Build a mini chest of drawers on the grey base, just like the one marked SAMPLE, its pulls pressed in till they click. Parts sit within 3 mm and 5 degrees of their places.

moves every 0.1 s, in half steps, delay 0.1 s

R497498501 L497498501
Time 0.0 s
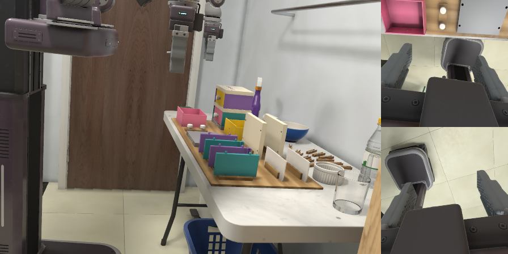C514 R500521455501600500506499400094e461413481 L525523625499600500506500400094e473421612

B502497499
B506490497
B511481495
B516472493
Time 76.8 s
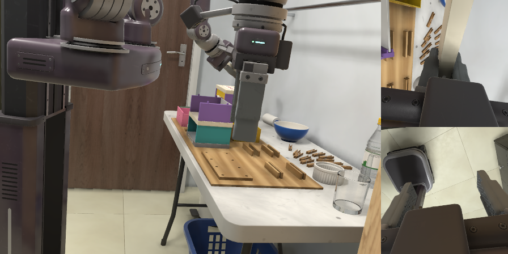C514 R527532371500600500492500400094e491424404 L551532582576554537555417508020e499434556

L446518494502512466500
L446516494501512468500
L444516493501512468500
L442516492502512466500
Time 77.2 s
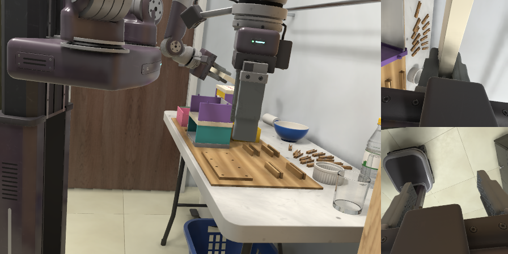C514 R527531372500600500492500400094e491424404 L539535580590532529533406503020e489451574

L440516491502512466500
L440518491501512468500
L439528491501512472500
L443538490502508481500
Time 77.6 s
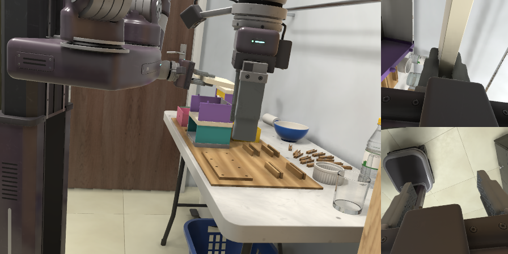C514 R527531372500600500492500400094e491424404 L527539578597507521507400501020e467471584

L452542490500504489500
L466538492
L484522497
L496508500
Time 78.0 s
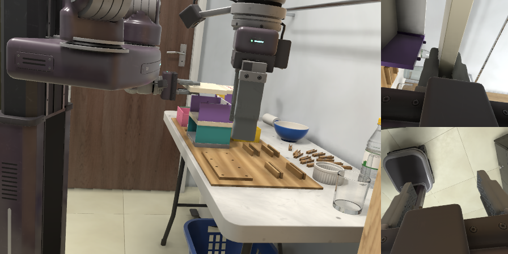C514 R527531372500600500492500400094e491424404 L517547576598499519499400500020e455482584

hold
hold
hold
hold
L517502512501500498500
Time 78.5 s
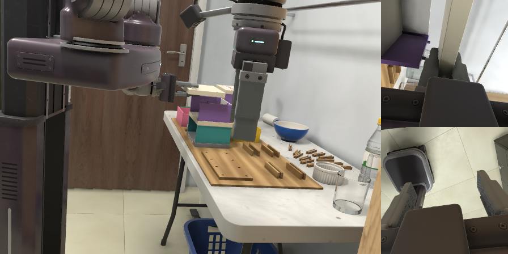C514 R527531372500600499492499400094e491424404 L517548576598500519500400500020e455482584

L536506522502500496500
L543508527502500496500
L541512527502500496500
L529516519
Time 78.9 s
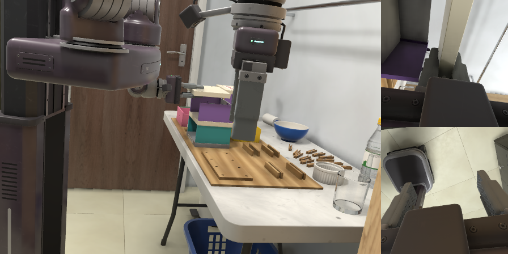C514 R527531372500600499492499400094e491424404 L525549581598498518498400499020e468485587

L512518507501498498500
L504514502
L500508500
L502502501
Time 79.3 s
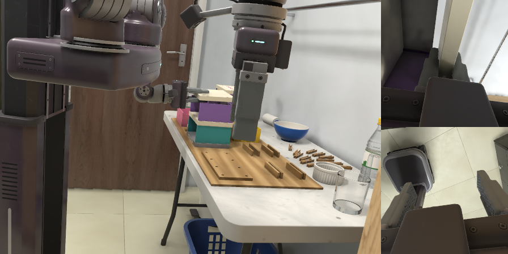C514 R527531372500600499492499400094e491424404 L528553583598497519497400499020e470488587

hold
L504500500
hold
L500502500
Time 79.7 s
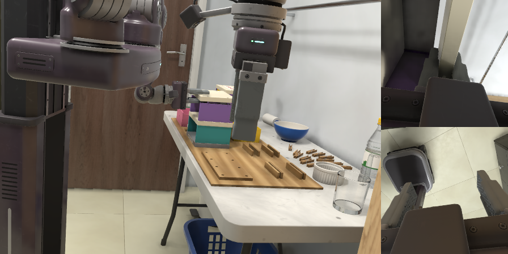C514 R527531372500600499492499400094e491424404 L528553583598497519497400499020e472489587

L498502499499500502500
L496502498498500504500
L496502498500500504500
L498502499
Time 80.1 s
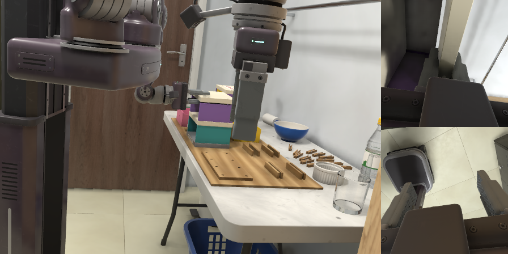C514 R527531372500600499492499400094e491424404 L528554583598499519499400500020e471488587

L500502500
hold
hold
hold
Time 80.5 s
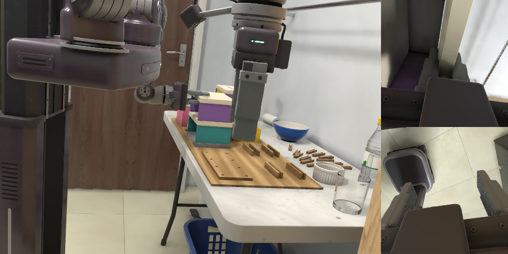C514 R527531372500600499492499400094e491424404 L528555583598500519500400500020e471488587

L498498499
L498498499500500500516
hold
hold
hold
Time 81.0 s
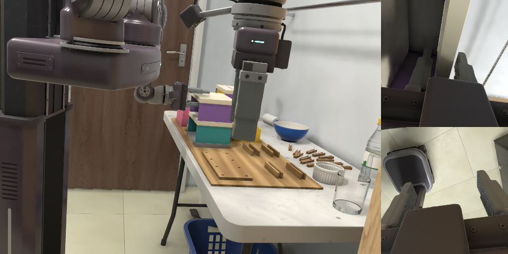C514 R527531372500600499492499400094e491424404 L528555583598500519500400500036e471488587

L496500498
L476500496
L453498493
L443494490
L445484491
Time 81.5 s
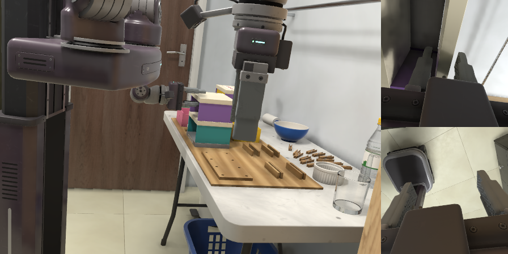C514 R527531372500600499492499400094e491424404 L521555582598500519500400500036e460488587

L465454500
L487430510500498504504
L504438515499494513500
L517458516498488519500
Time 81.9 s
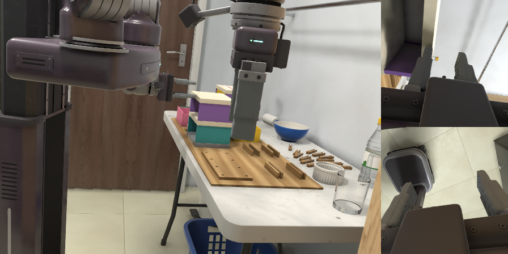C514 R527531372500600499492499400094e491424404 L515544583598503521503400500040e455474585

L523476517498484525500
L523486517498482530500
L523490517499482532500
L524492515497482531500
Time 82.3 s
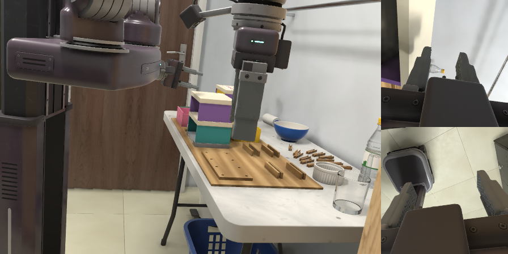C514 R527531372500600499492499400094e491424404 L520540587592523532523403503040e467457581

L522492514497480531500
L521490516499480532500
L521490516499480532500
L520490515497480531500
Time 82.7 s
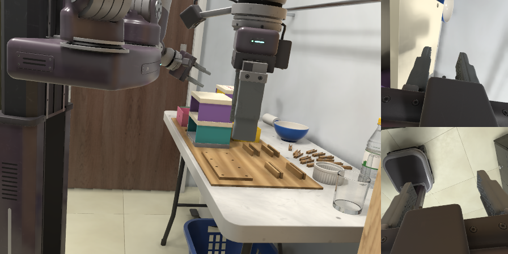C514 R527531372500600499492499400094e491424404 L525539590578545544546412510040e483442570

L520490515497480531500
L519490512497480531500
L518492504493486532500
L517496490489494530500
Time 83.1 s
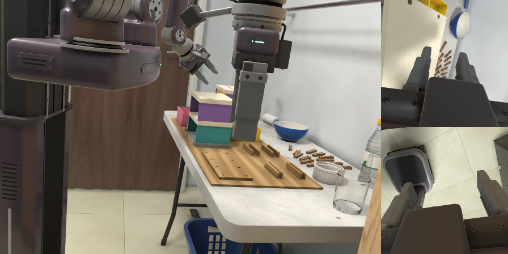C514 R527531372500600499492499400094e491424404 L529537593558563552564425519040e492430557

L517500472483502528500
L514504458478508525500
L514504454474510526500
L515506452472510525500
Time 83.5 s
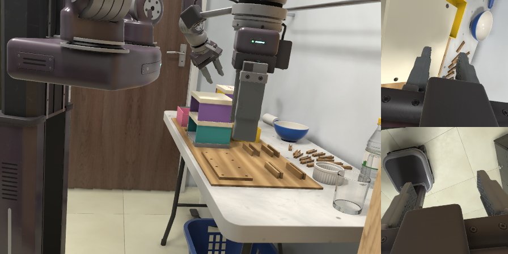C514 R527531372500600499492499400094e491424404 L533537586544580541578444527040e494424549

L515506452474508526500
L514506449473506527500
L514504449473504527500e513498486
Re503498499 L513504451475502528500e504504491
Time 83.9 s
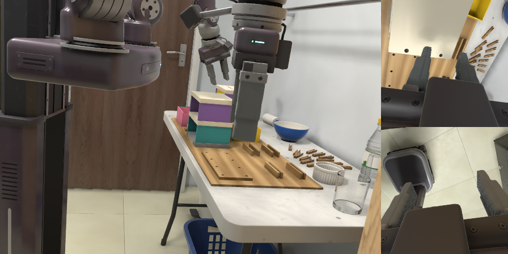C514 R527531372500600499492499400094e491425404 L536539575528594520589466532040e496421546

Re503498497 L514504449478500530500e532508492
L512504448478500530500
L509504460482500525500
L508502473488500519500
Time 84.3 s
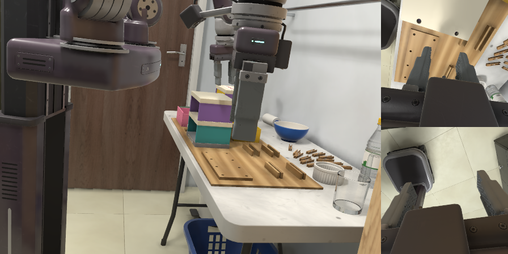C514 R527532372500600500492500400094e491424404 L539539563507600504593492535040e503423544

L501502487493500510500
hold
hold
hold
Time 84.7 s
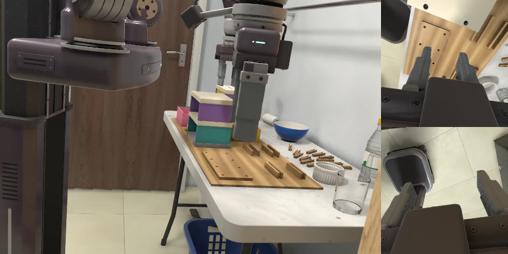C514 R527531372500600499492500400094e491424404 L540540561500600500594500535040e505424544

hold
B498503498
B495508495
L497498503 B491513492
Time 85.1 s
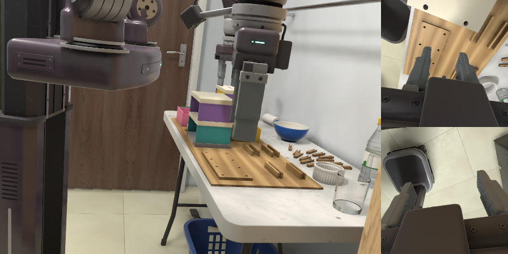C514 R527532372500600500492500400094e490424405 L540540561500600501594500535040e505424545

B488518488
B484524485
B481529482
B478533479
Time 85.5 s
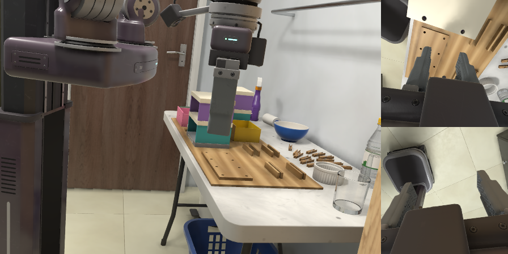C514 R517532378500600500488500401094e481424414 L538539567500600501595500531040e502424554

B476537476
B473542473
B470546471
B468550468
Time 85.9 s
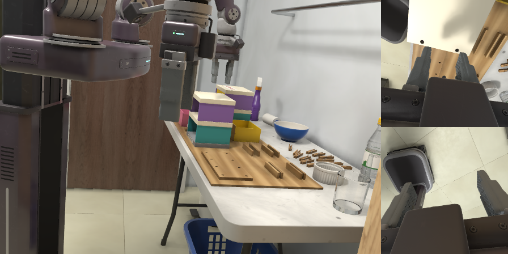C514 R499532391500600500480500402094e465424431 L535539578500600501597500524040e497424568

B467552467
B465555465
B463557464
B463558463
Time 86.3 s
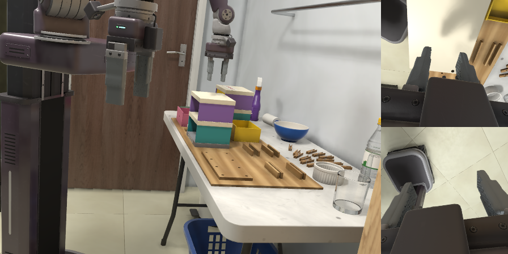C514 R477532412500600500470500404094e447424454 L532539594500600500599500513040e494424588

B462560462
B462560462
B462561462
B462560462
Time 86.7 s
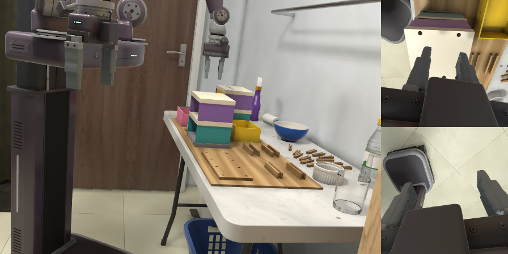C514 R455531437500600499459500409094e430424483 L530539611500600500600500501040e492424610

B462559462
B463558463
B465556465
B466553466
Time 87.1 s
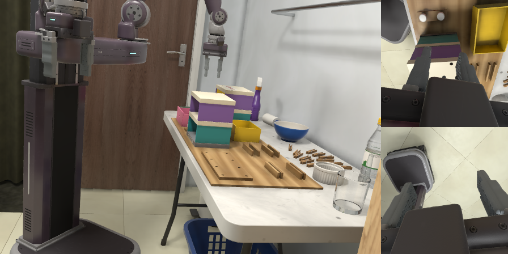C514 R436531465500600499449500414094e417424513 L531539629500600500599500490040e493424632

B468550468
B469548470
B471544472
B474540474
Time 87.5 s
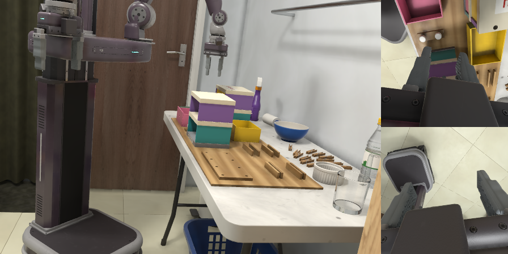C514 R423531490500600499441499419094e408424539 L534540644500600500598500480040e495424650

B477536477
B479532480
B482528482
B486522486
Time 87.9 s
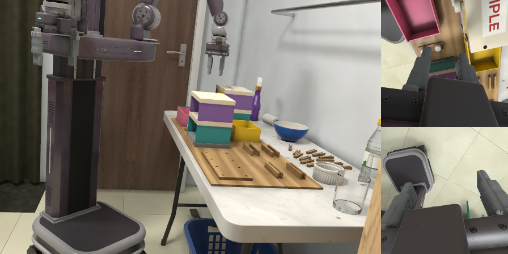C514 R415531508500600499435499424094e404424556 L536540654500600500596500474040e498424662

B489516489
B492511493
B496506496
hold
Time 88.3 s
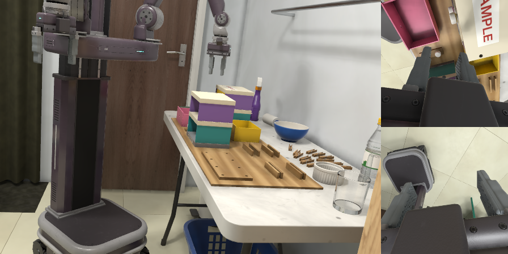C514 R412531516500600499433499426094e403424563 L537540658500600500596500471040e500424666

hold
hold
hold
hold
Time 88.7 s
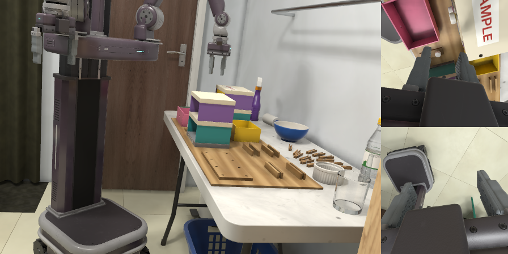C514 R412532515500600499433500426094e403424563 L537540658500600500596500471040e500424666

L484504502496494500500
L469510497490486502500
L454514495483478504500
L445516496481474505500
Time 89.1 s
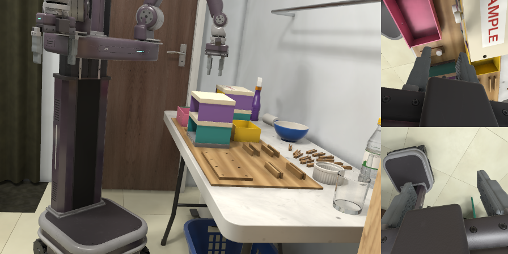C514 R412531515500600499433500426094e403424563 L533541657500600495597499478040e498424667

L443516495479474502500
L445520496479474502500
L456528496479474502500
L469540497482476501500
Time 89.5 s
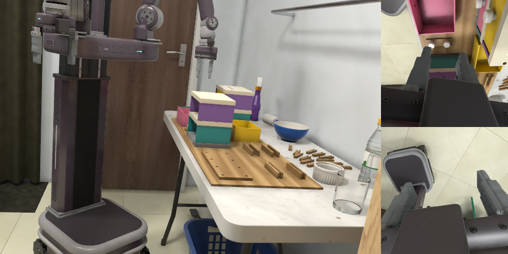C514 R412531516500600499433500426094e403424563 L521546656500598480600499498040e494426671

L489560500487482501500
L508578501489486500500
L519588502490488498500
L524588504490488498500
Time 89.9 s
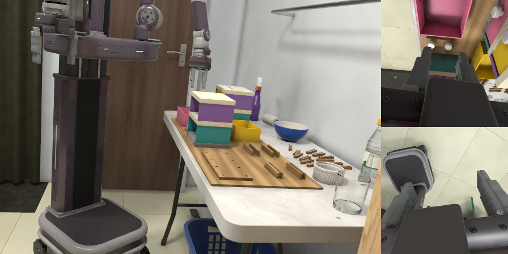C514 R411531516500600499433500426094e403424563 L520561655503595470599500512040e497442674

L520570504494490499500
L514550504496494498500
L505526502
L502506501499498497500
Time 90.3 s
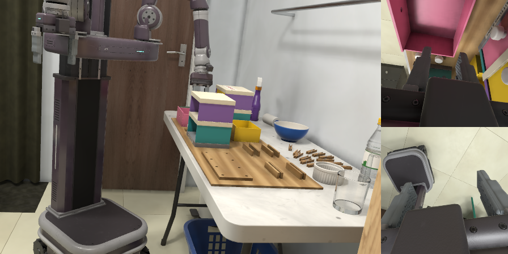C514 R412531516500600499433500426094e403424563 L524575656505594466598501517040e501454675

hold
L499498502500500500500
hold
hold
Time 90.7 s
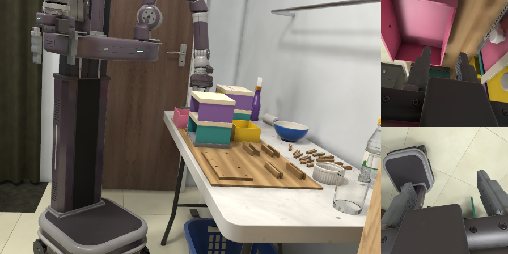C514 R412531516500600499433500426094e403424563 L524575656506594466598500518040e501454675

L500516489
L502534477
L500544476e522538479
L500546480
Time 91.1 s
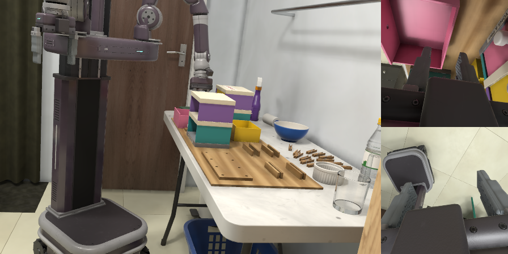C514 R411531516500600499433500426094e403424563 L524580652506594466598500518040e504460672

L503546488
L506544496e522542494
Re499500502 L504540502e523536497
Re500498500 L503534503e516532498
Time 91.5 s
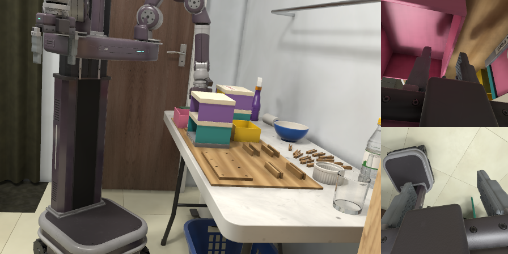C514 R412532515500600499433500426094e403424563 L525591650506594466598500518040e508470671

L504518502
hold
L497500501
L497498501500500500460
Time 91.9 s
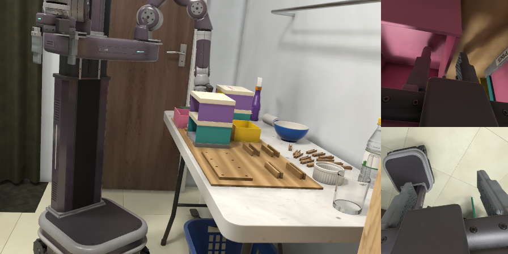C514 R412531515500600499433500426094e403424563 L526595650506594466598500518040e509472671

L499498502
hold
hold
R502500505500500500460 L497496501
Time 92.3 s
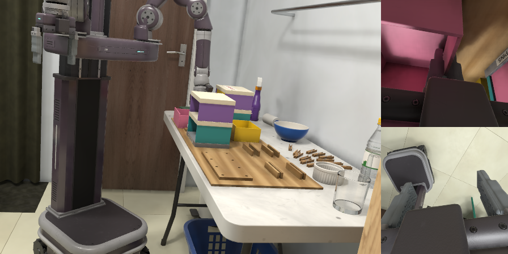C514 R412531516500600499433500426094e403424563 L526594650506594466598500518007e510472671

R515504522500504500460 L497476501
R532510542500508500462 L501452498
R549516563500510500500 L505432489500500500500
R561520575500512500500 L507420479
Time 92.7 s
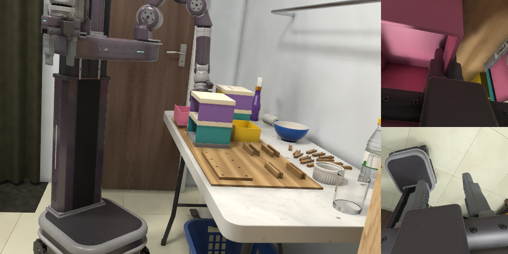C514 R417533522500600499430499428042e406423566 L526588650506594467598500518007e508463670

R565522581500512500500 L511410470
R566520579501514498500 L514404463
R566520579501514498500 L515400461
R565522581501514498500 L513400460
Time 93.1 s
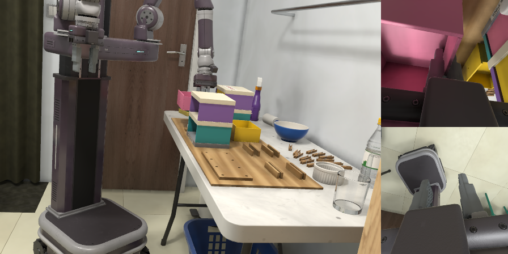C514 R432538539499600499423499436042e415423573 L529568643507594467598499518007e505444665

R565522581501514498500 L513404460
R565522581501512498500 L515408456
R566522579501512498500 L519424447
R565522581503514497500 L524440436
